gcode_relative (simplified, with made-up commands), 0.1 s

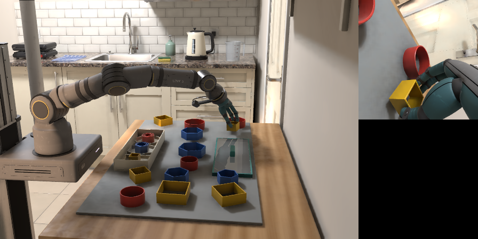R 685 191 45, 40 -15 -91, 34 94 -1, 34, tips 13 16 104, 18 63 105, 4 63 105. Base. Camera 662 -1255 487, -12 95 -28, 99 12 -1

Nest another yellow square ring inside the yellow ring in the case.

G91 G1 X-10.1 Y-11.9 Z11.4 A0.5 B0.0 C1.0 S19.4
